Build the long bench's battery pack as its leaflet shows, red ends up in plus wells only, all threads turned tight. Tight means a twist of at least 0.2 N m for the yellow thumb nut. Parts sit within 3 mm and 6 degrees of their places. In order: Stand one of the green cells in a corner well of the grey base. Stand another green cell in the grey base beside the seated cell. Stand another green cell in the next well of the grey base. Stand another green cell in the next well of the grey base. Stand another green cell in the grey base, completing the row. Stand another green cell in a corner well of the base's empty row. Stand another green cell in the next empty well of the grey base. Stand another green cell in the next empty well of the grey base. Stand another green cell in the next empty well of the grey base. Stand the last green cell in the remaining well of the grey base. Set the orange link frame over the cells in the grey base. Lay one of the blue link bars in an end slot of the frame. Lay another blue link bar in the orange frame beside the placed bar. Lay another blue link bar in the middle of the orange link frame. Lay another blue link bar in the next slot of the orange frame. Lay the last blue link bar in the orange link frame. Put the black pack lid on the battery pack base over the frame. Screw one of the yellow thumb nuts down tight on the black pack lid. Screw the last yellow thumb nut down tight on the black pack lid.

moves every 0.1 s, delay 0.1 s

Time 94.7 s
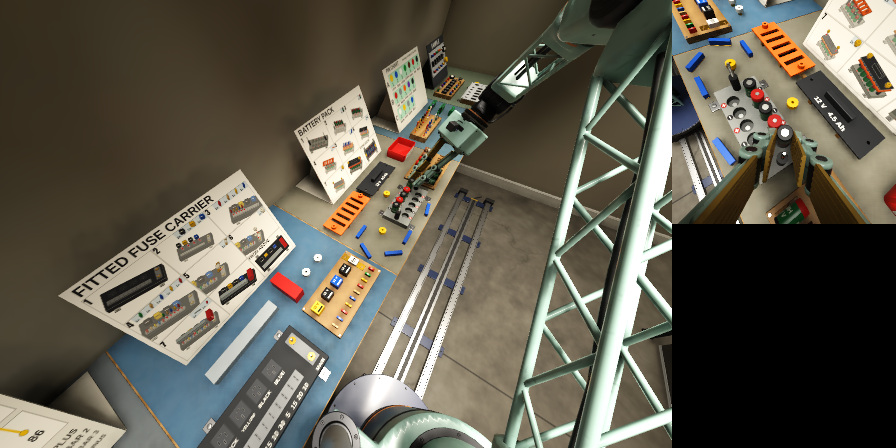C554 R581646410449585486473500596025e594503332

R499498500502500492500
R499502500501500494500
R500505500500500496500
R500506500
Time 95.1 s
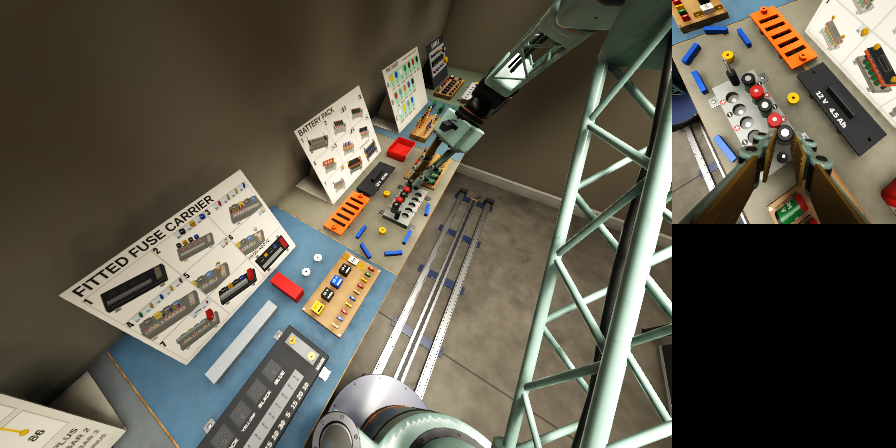C554 R580646410458590487473501596025e590499331

R500506500
R500505500501500500500
R500506500
R501505500
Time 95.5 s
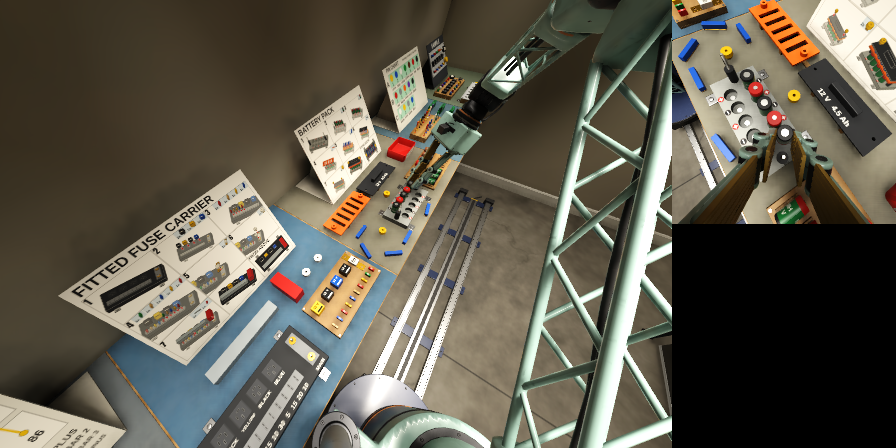C554 R580649409458590487473501596025e589500331

hold
hold
R500500500
hold
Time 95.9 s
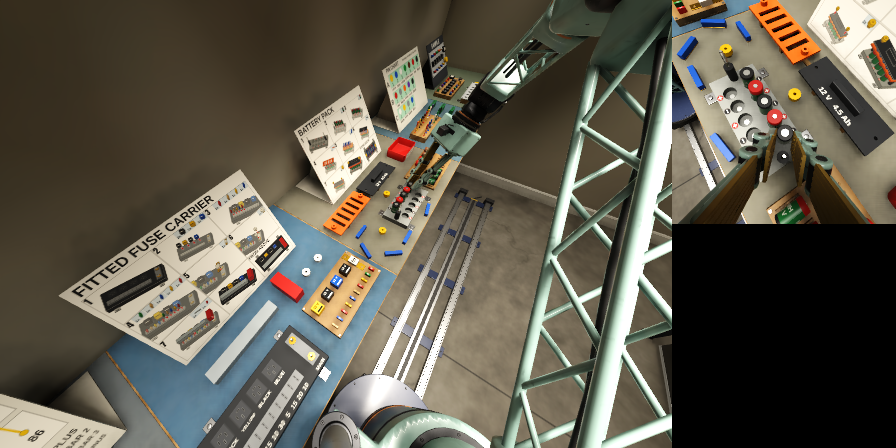C554 R580650409458590487473501596025e590500332

R500500500500500500510
R500500500500500500504
hold
hold
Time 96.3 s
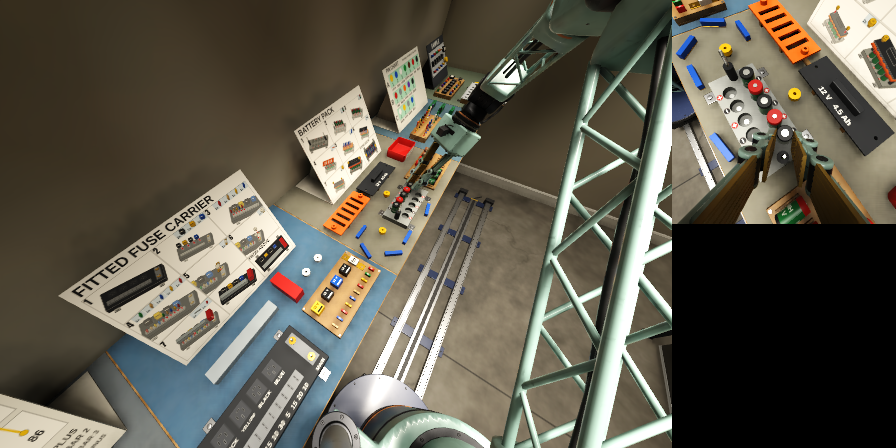C554 R580650409458590487473501596029e590500332

R500499500
R500490501498500498500
R500479502495501496500
R502475504491503492500
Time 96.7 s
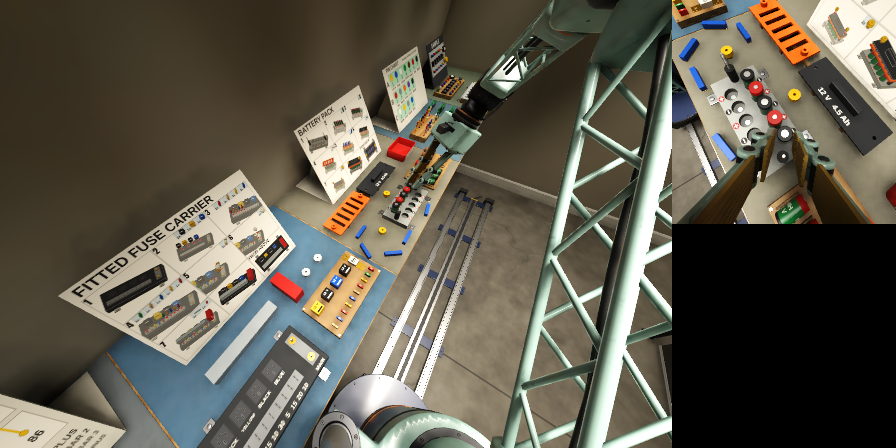C554 R580645410460590485473504596029e588499331

R505478507487504486500
R507482512482506480500
R510484515479508474500
R514491517480509468500
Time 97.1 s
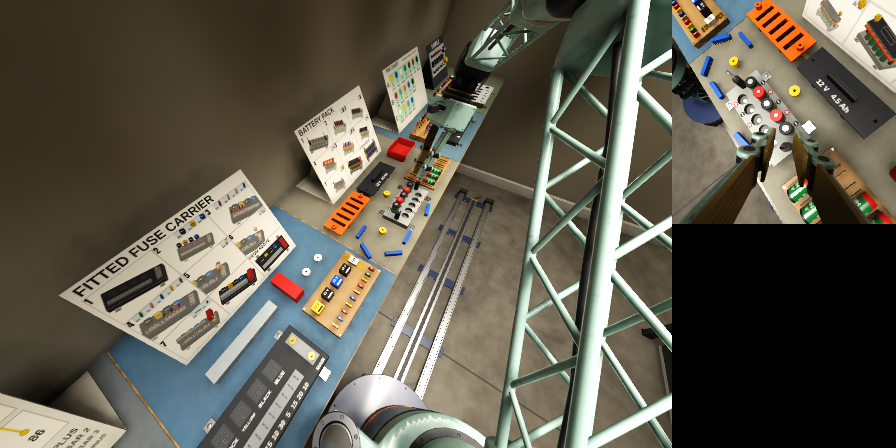C554 R584636414483592466488532594029e578506339

R516498518484510463500
R517504518490511459500
R516506517495511457500
R513511514501510458500
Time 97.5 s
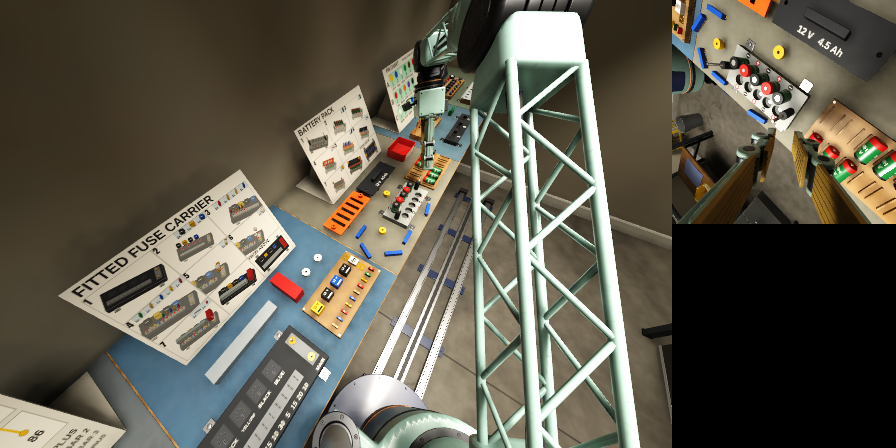C554 R591636422525583451528543586029e563526353

R509520511506508460500
R506523507508506464500
R504523506508505469500
R504520504506503476500
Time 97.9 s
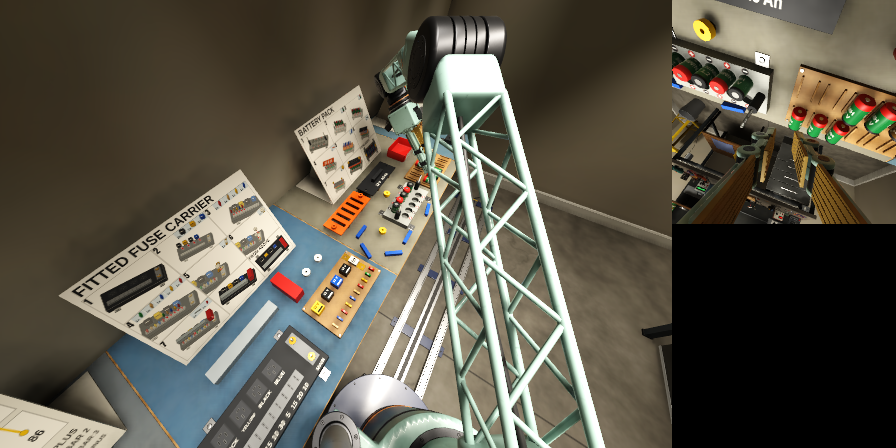C554 R594644426558567453554512583029e549539358

R502519502505502484500
R501512501503500491500
R500505500
hold
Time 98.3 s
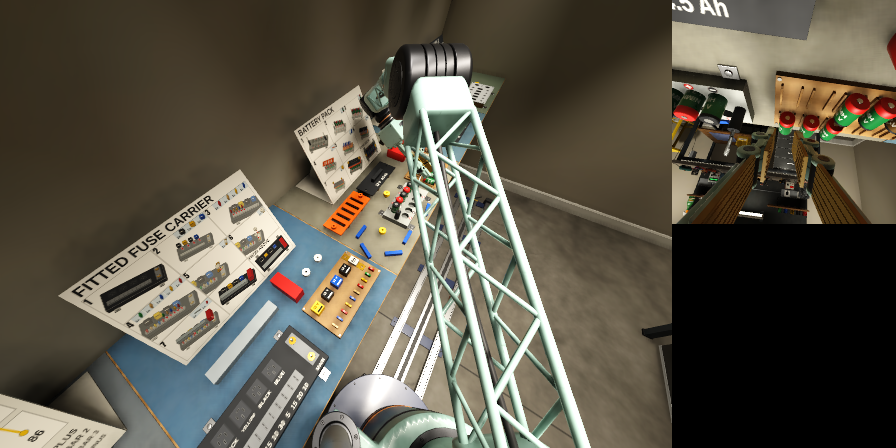C554 R595650426567559454557500582029e544545361

hold
hold
R500502500500501500500
R501504500
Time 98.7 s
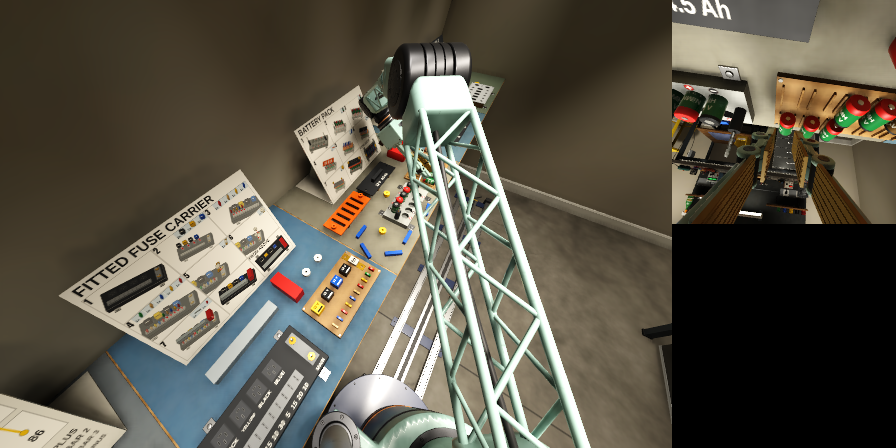C554 R595650426567559454557500582029e544545361

R501506501500501500500
R501506500
R501506500
R501506500
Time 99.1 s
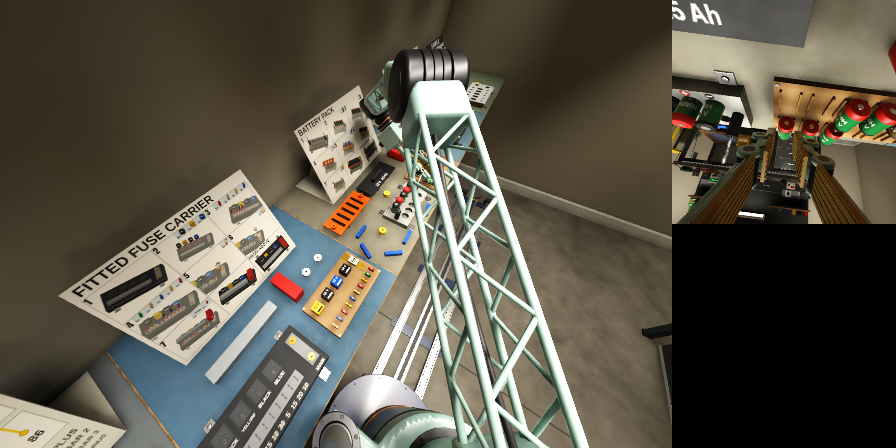C554 R595652426566559453557500582029e545547361

R500506500
R500506500500501500500
R500505500
R500505500
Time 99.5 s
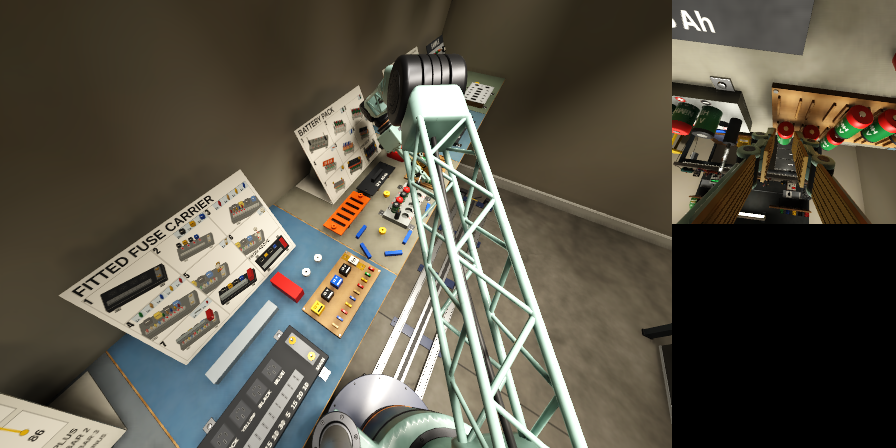C554 R595655426566559453558500581029e545550362

hold
R500501500
hold
hold
R500500500500500500488
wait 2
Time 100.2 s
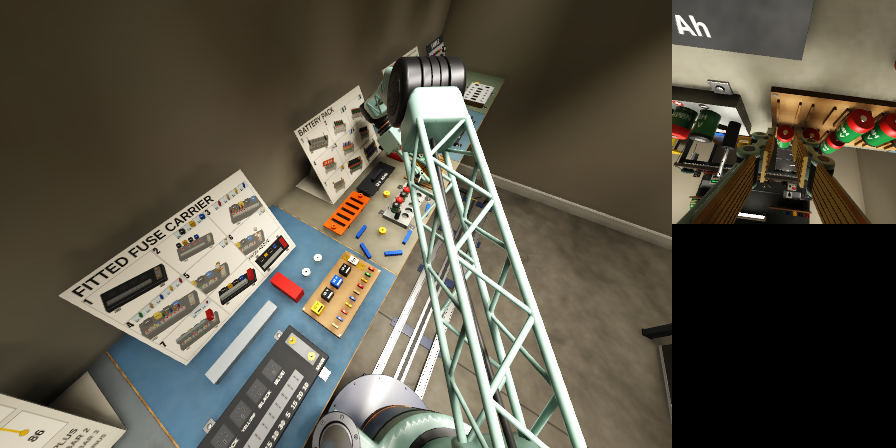C554 R595656426566559453558500581029e545550362

hold
hold
hold
R500494500499499502500
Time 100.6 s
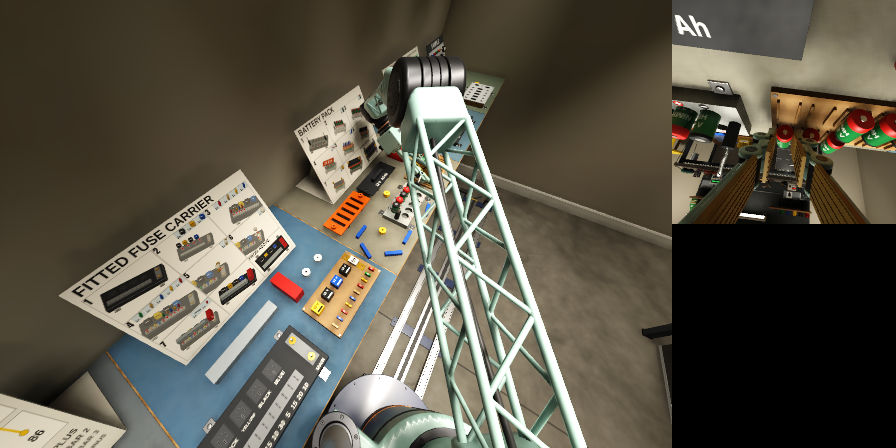C554 R595656426566559453558500581025e545550362

R500483500498499505500
R499472497497499512500
R498466492495499520500
R496462486493498528500
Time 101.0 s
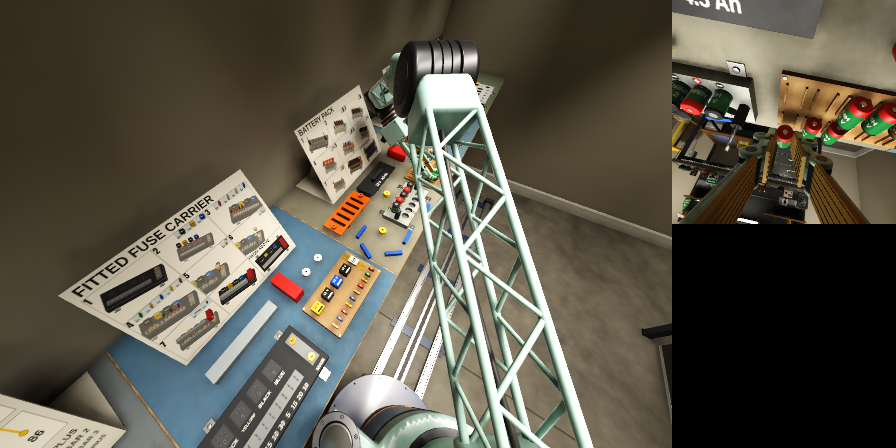C554 R595646425557566452554514583025e549539359

R494458482491498535500
R491462477492498539500
R488472472495498541500
R485483466499498540500
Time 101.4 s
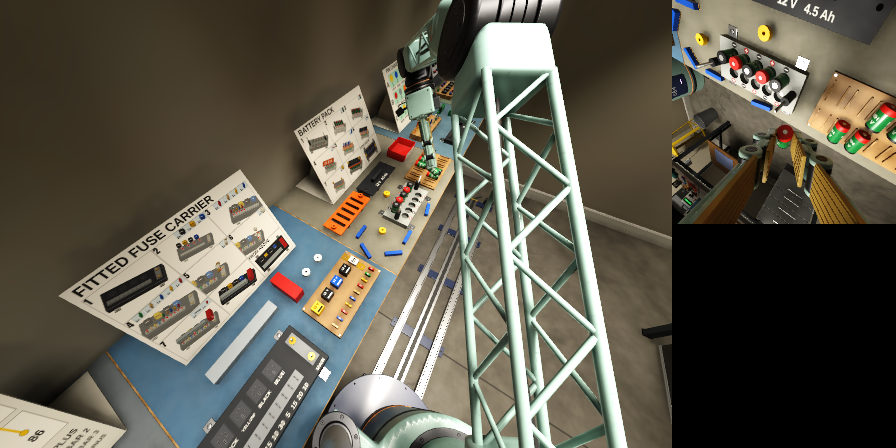C554 R591630415520582447532546583025e565520349

R483492462504499537500
R481497461508501535500
R480499460511502531500
R481499460514503528500
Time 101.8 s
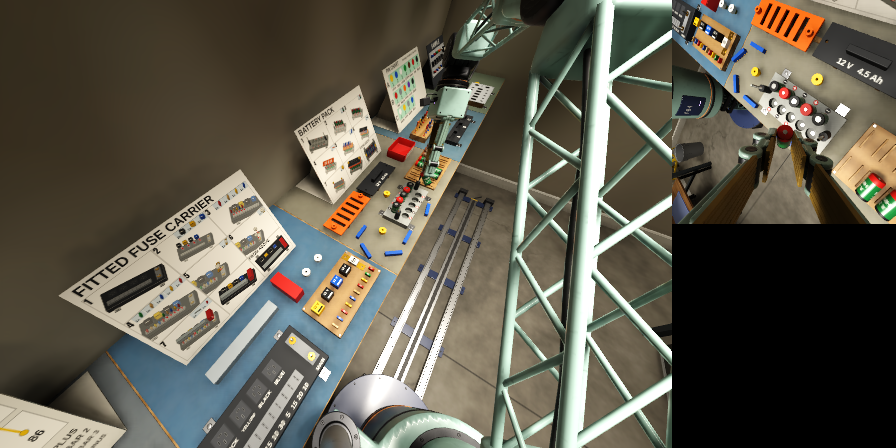C554 R582629398478587456506546588025e579499333

R482503462517504523500
R485509466519505519500
R486516469520506516500
R488520471520506513500
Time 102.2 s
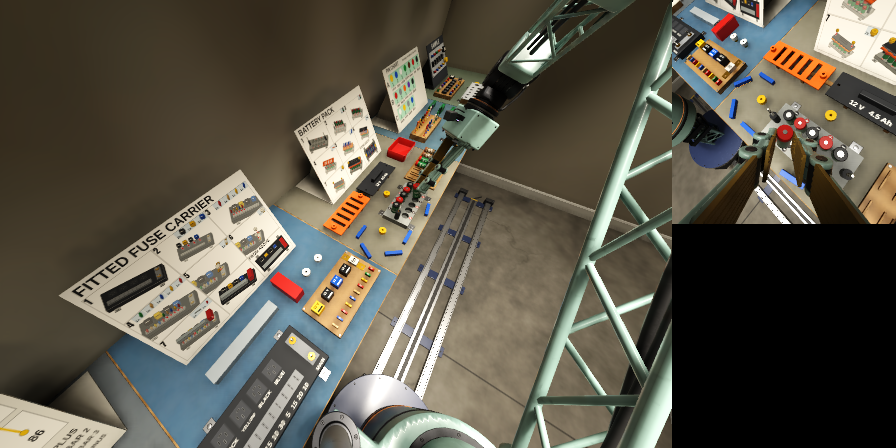C554 R575633383451585483502521598025e589482315

R491522477517505509500
R495523484512504506500
R498523490506503503500
R500521496503501501500
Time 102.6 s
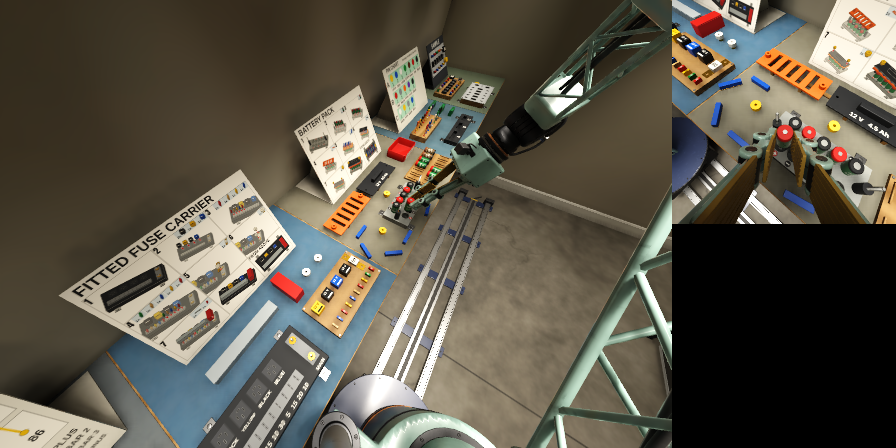C554 R572643375441581503507501600025e595479309

R500514499
hold
hold
hold
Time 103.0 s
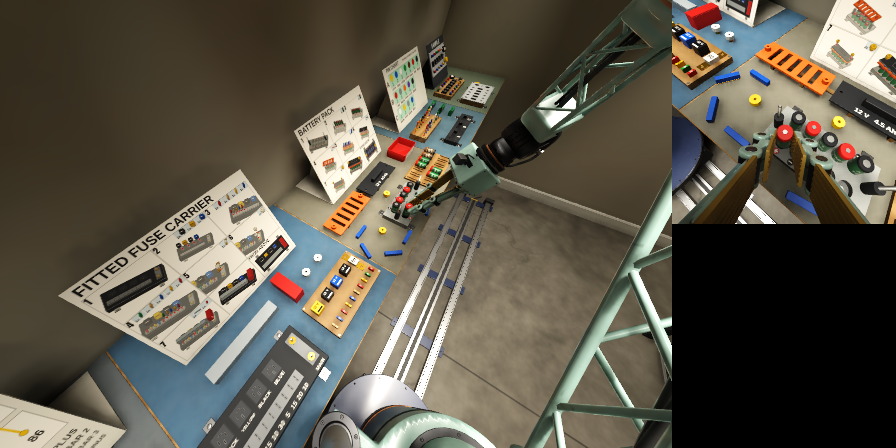C554 R572646375441581504507500600025e596480311

hold
R500502500
R500504500
R500505500499500500500
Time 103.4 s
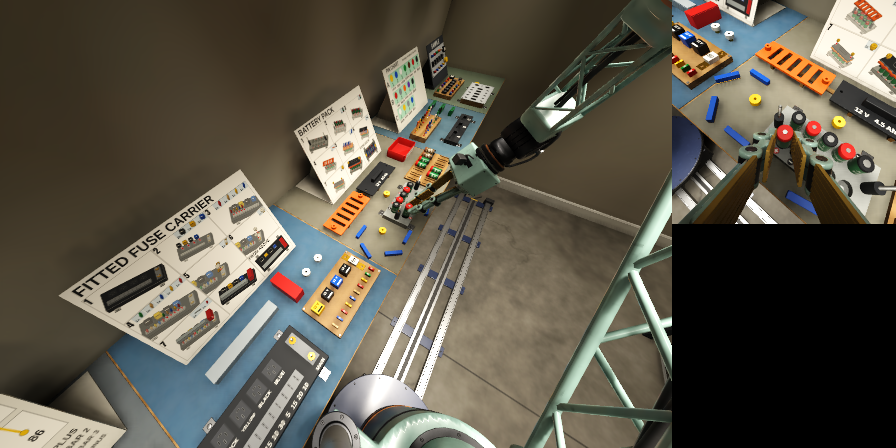C554 R572647375442581504507500600025e596481311

R500505500
R500506500499500500500
R500506500
R500506500
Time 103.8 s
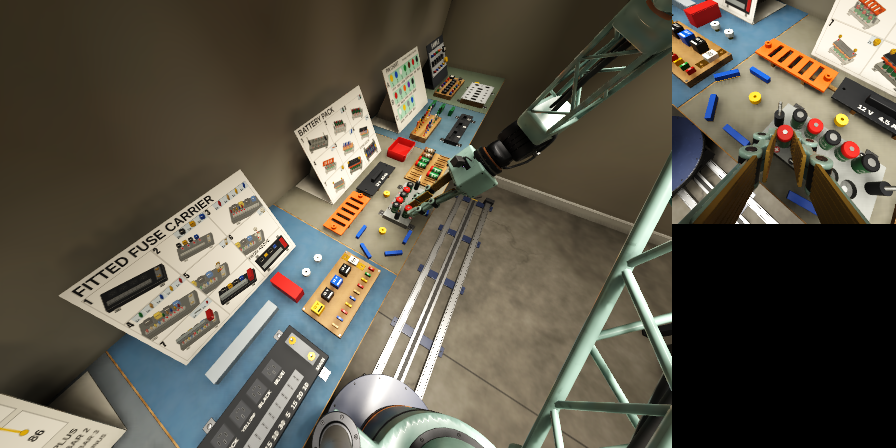C554 R572650375441581503507502600025e597483313

R500505500
hold
hold
hold
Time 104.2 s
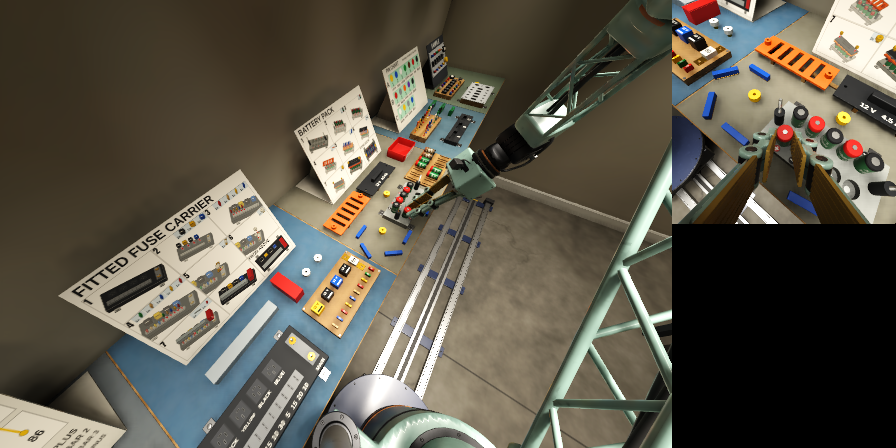C554 R572651375441581503507502600025e597484314

R500500500500500500510
R500500500500500500505
hold
hold
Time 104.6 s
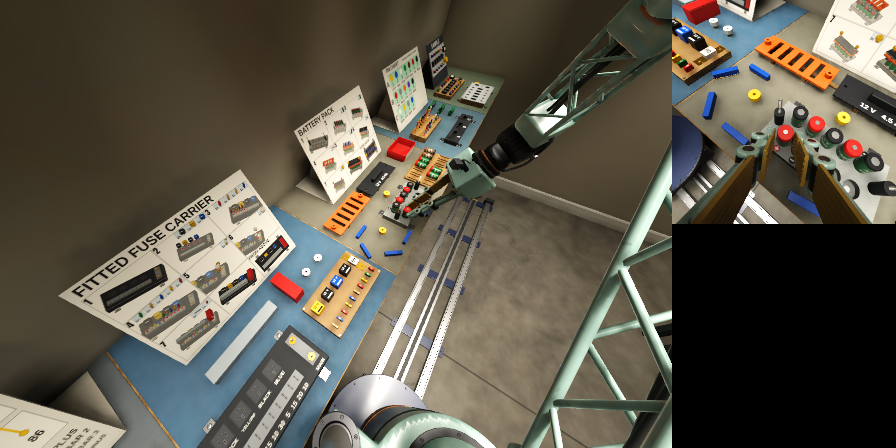C554 R572651375442581503507502600035e597483314

R500495500499503501500
R500485500496507501500
R503481503492513502500
R507487508488519503500
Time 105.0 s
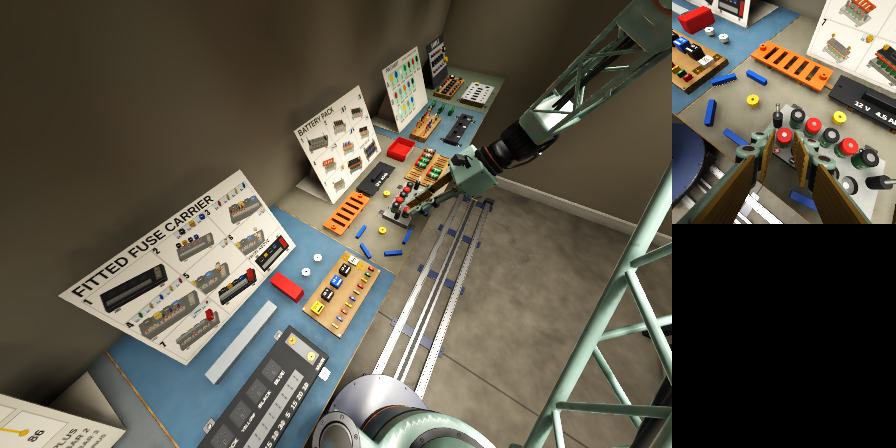C554 R572646376441580504518508598030e597481311

R511495513485525505500
R513498516482530506500
R514499517480533507500
R514499519480534507500
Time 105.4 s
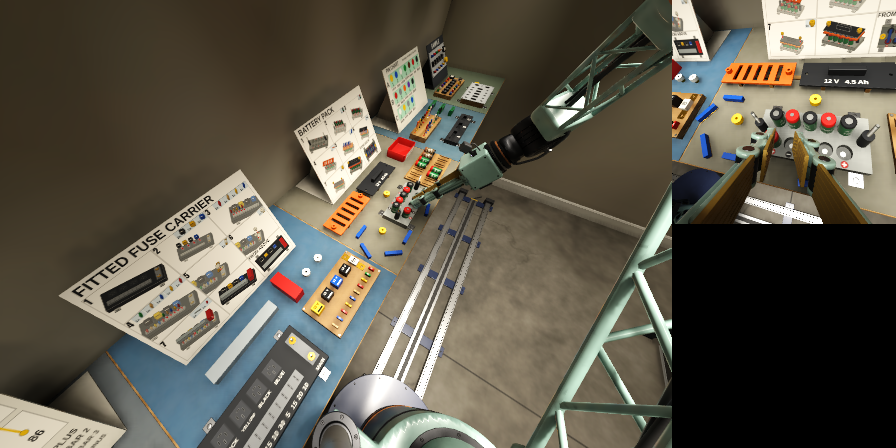C554 R578644382437577509555535576030e601483311

R517499521480533507500
R519499524480533508500
R521500527480532508500
R522500529480531509500
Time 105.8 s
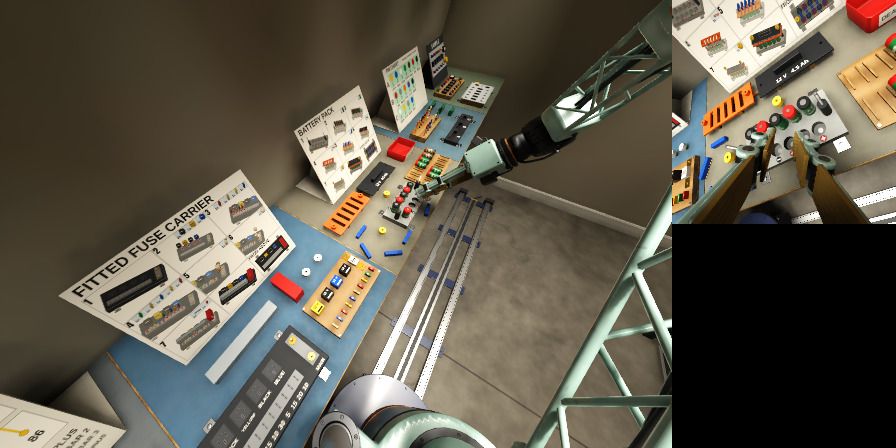C554 R586644393435575517576560526030e607488314

R523500530481531509500
R523501530481531510500
R522501530481530511500
R523501530481529511500
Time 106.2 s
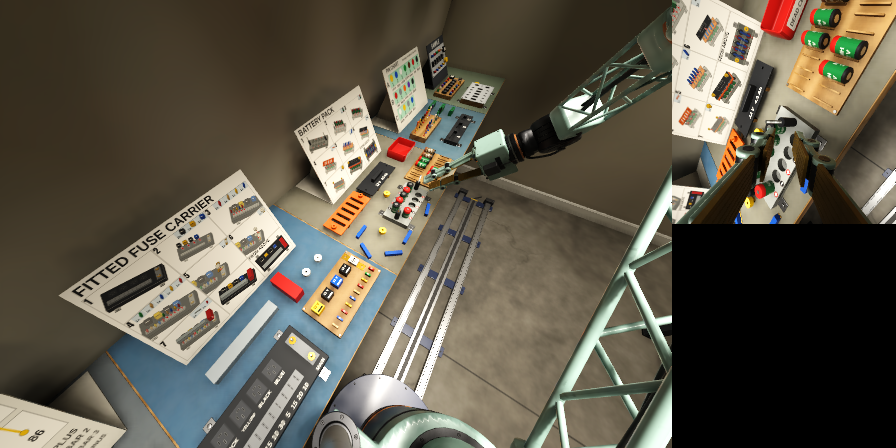C554 R596644406434571523565570472030e614496318

R523501530481530512500
R522501531481530512500
R522501530481529513500
R520501527481528514500
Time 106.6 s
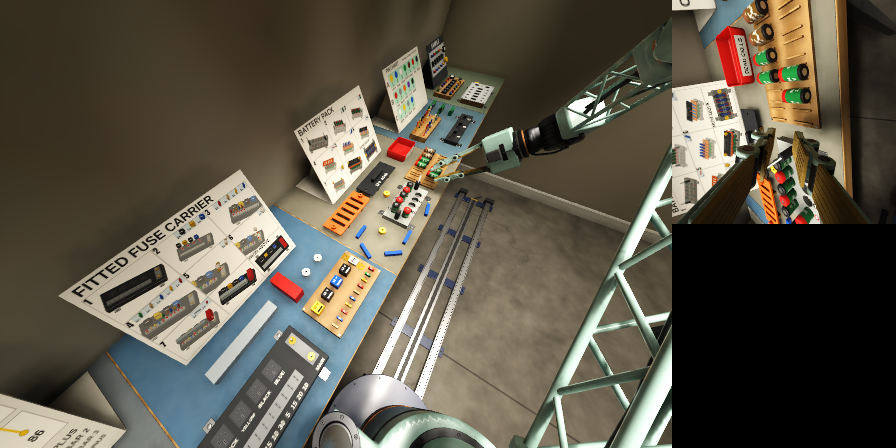C554 R606644419433567530531563429030e620504321

R519503524481529516500
R516504521480529517500
R514504519480528517500
R513504517480527516500
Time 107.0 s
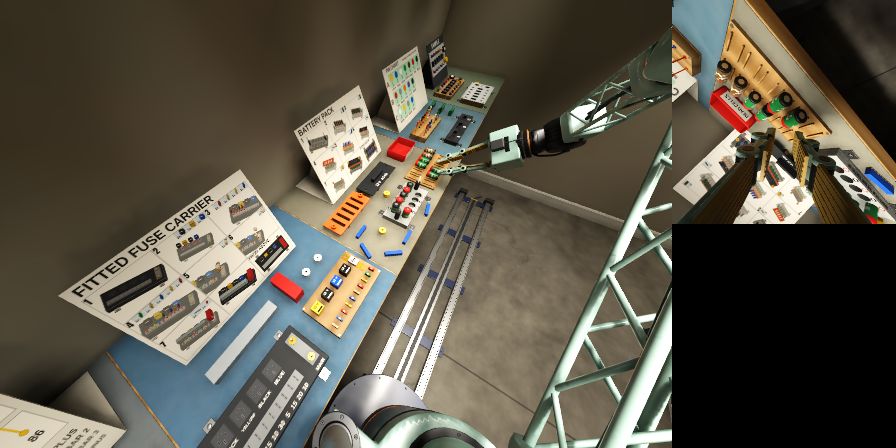C554 R613646429431562538483537409030e626512324

R512504515482525515500
R510503513485521513500
R507506510488517510500
R503509505491513508500
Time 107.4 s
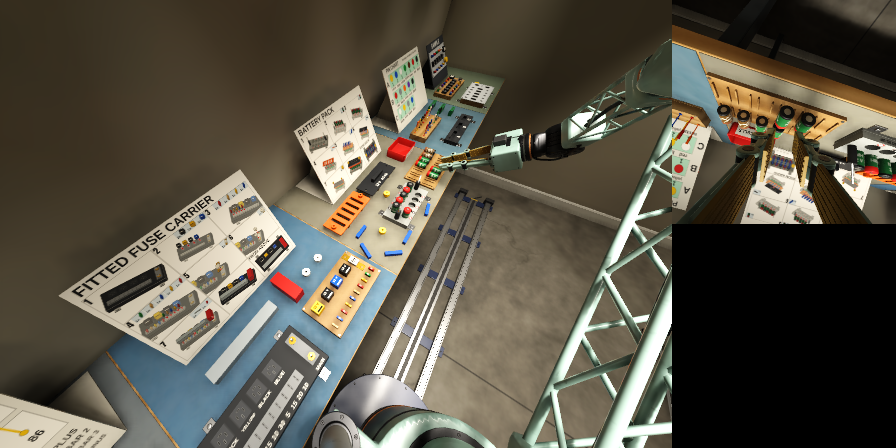C554 R618648434432558544450507414030e629516325

R501508502495509505500
R501505501498504502500
hold
hold
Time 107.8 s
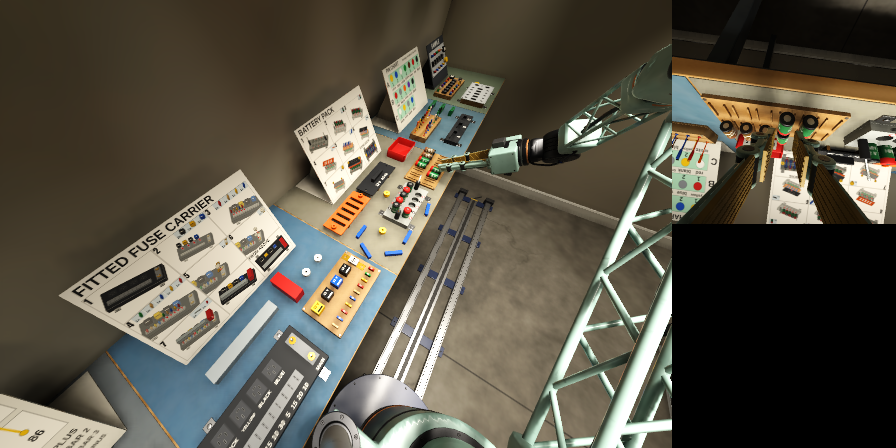C554 R618650435433557547443500418030e630518326

hold
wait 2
R500502500
R499504500
R499506500
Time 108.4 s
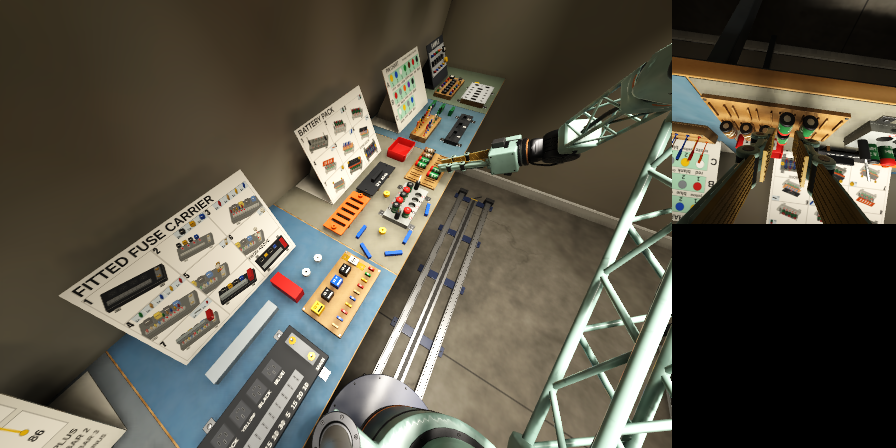C554 R618651435433557547443500418030e630518326

R499506500500501500500
R500506501
R500506501
R500506500
